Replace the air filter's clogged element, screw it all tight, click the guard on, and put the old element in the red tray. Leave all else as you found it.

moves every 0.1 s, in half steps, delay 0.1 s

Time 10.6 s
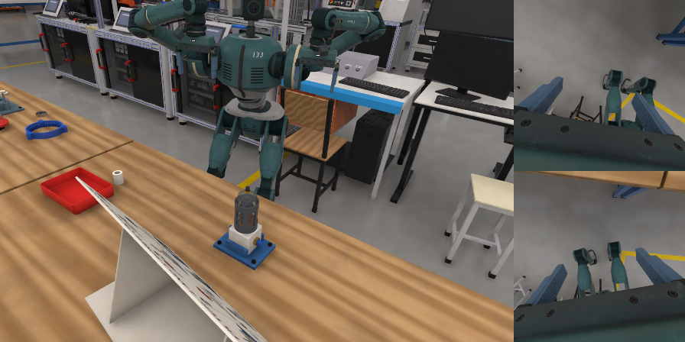C531 R453578531500600501403500526110e396545575 L553581522499600500403499525110e606535573

hold
B501501500
B503503499
B506506497
B509509496
B512512495
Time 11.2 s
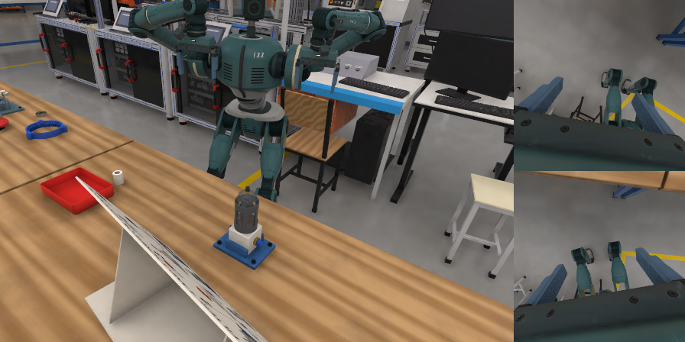C531 R453578529500600500404500527110e398545573 L554580519499600500403499526110e608535570

B515515494
B519517493
B521520492
B523522490
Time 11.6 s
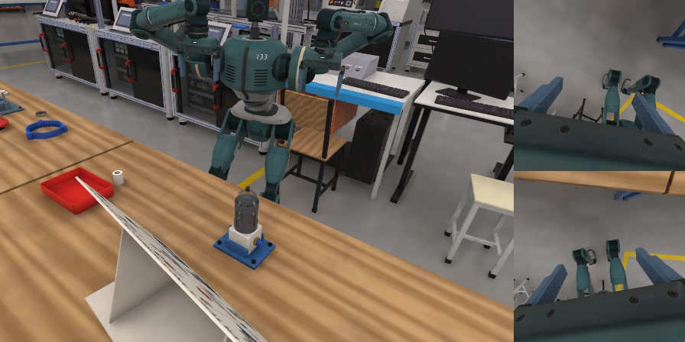C531 R456578521500600500404500528110e402545565 L557580510499600500404499528110e612535558

B526525489
B529527489
B531529488
B532531487
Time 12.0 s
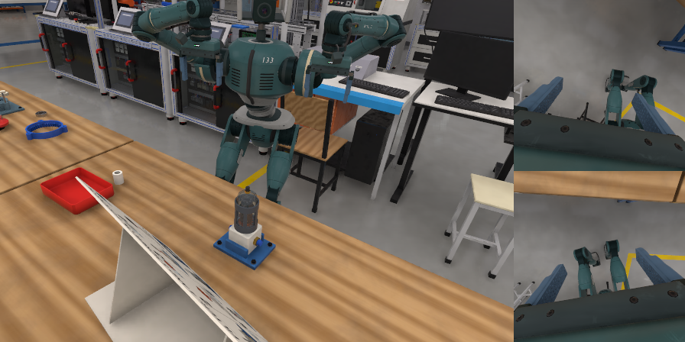C531 R461578508500600500405500532110e408545554 L560581493499600500405499531110e617535539

B534532486
B536534486
B538535485
B539536484
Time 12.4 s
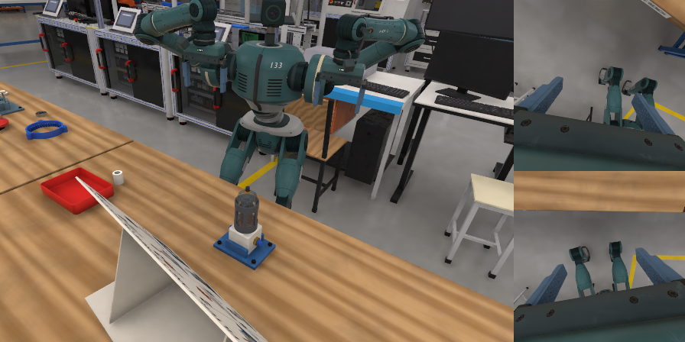C531 R465578492500600500407500536110e415545539 L565580473499600500406499535110e624535515

B540537484
B540538484
B541539484
B541539483
